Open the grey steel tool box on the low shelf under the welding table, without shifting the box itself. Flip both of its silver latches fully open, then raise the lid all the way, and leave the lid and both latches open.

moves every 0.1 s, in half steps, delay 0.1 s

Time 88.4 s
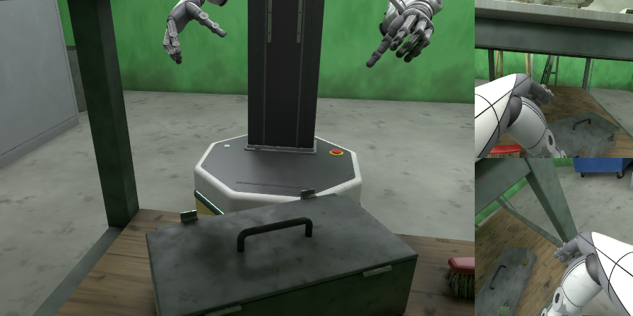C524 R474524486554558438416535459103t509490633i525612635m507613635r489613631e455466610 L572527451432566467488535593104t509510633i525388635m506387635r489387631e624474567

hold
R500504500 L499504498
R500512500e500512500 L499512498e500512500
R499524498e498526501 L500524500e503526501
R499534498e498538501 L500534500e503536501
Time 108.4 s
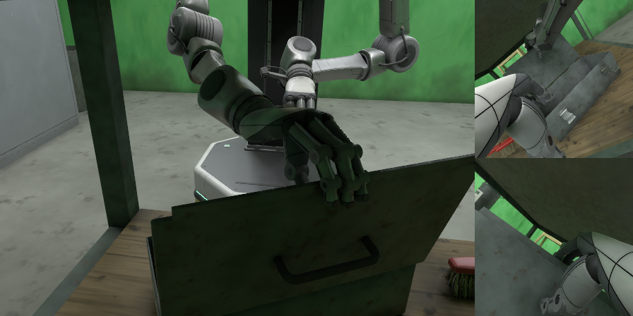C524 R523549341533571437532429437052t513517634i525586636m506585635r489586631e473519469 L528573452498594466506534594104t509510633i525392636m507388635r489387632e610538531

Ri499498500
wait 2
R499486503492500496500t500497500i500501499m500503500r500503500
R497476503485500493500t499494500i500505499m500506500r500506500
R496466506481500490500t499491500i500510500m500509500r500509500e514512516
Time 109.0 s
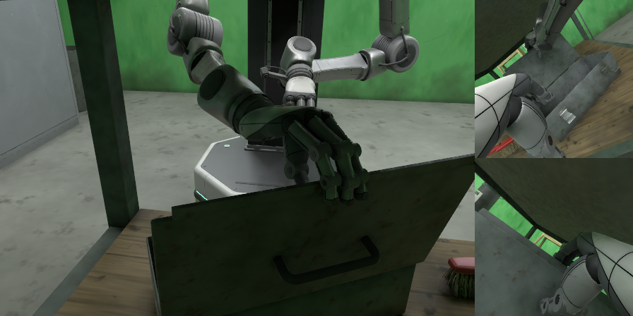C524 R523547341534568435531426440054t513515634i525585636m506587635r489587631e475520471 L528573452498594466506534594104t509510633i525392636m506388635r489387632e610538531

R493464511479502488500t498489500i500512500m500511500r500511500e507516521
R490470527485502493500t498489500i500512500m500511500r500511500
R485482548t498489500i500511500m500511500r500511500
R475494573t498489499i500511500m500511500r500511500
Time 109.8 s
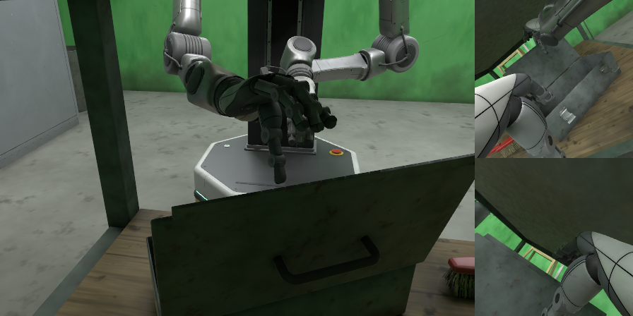C524 R514542365537558427526418448103t509490633i525612635m506612636r489613632e461536498 L528573452498594466506534594104t509510633i525392636m506388635r489387632e610538531

R467530592510498503500
R467532592510498505500
R467536592510500505500
R466538590510500505500
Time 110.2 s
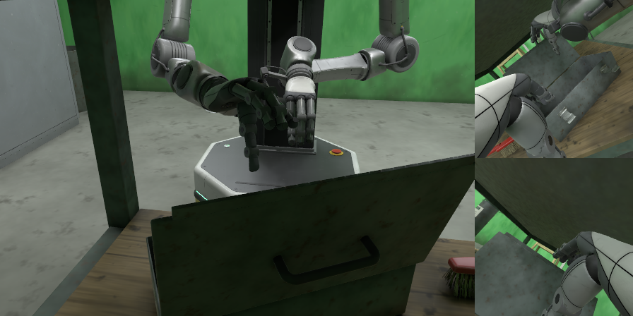C524 R506549385535564432529423443103t509490633i525611635m506613636r489613632e450540516 L528573452498594466506534594104t509510633i525392636m506388635r489387632e610538531

R465538589510498505500
R465542587511498507500
R467542586511500507500
R470538576510500505500
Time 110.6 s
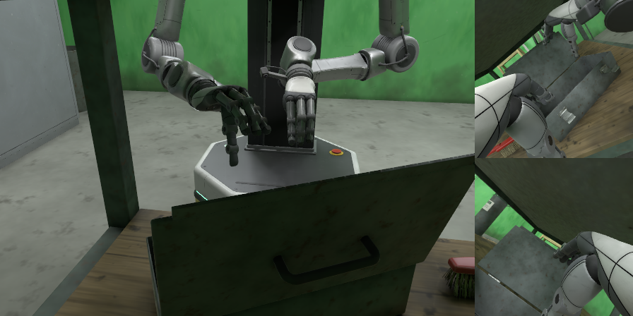C524 R499558405532571437532429437103t509490633i525611635m506613636r489613632e440539534 L528573452498594466506534594104t509510633i525392636m506388635r489387632e610538531

R475534566508500504500
R480528552
R485520537503498501500
R492510520
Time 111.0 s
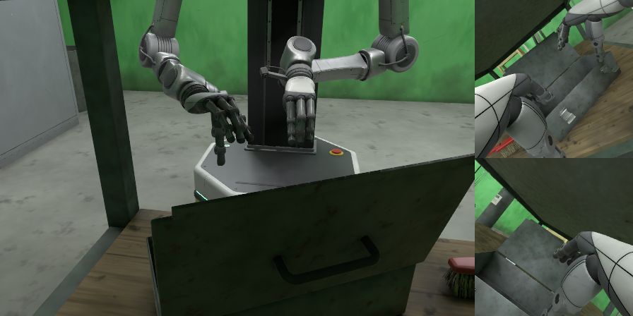C524 R493565419531574440534433434103t509490633i525611635m506613636r489613632e437538545 L528573452498594466506534594104t509510633i525392636m507388635r489387632e610538531

hold
hold
hold
hold
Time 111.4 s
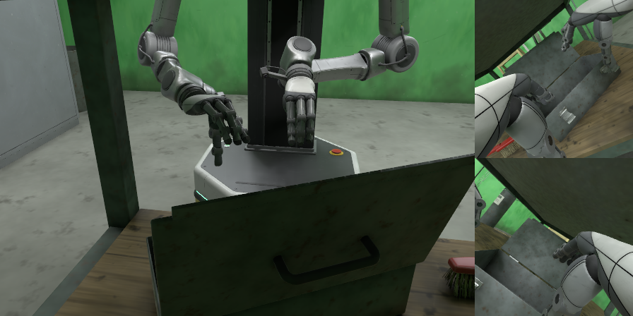C524 R493566420531574441534433434103t509490633i525611635m506613636r489613632e436538545 L528573452498594466506534594104t509510633i525392636m506388635r489387632e610538531

hold
hold
hold
hold
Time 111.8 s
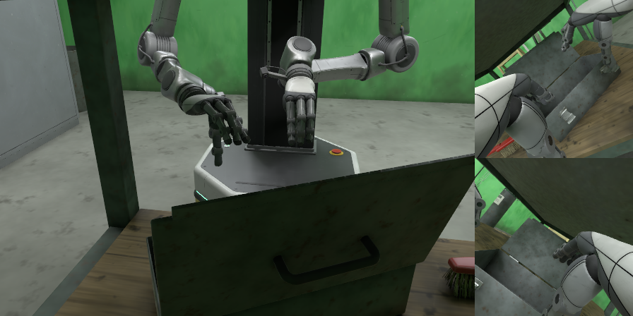C524 R493566420531574441534433434103t509490633i525611635m506613636r489613632e436537545 L528573452498594466506534594104t509510633i525392636m506388635r489387632e610538531

hold
hold
hold
hold
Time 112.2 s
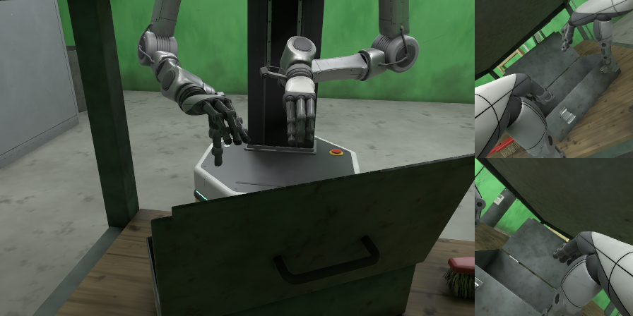C524 R493566420531574441534433434103t509490633i525611635m506613636r489613632e436537545 L528573452498594466506534594104t509510633i525392636m506388635r489387632e610538531

done
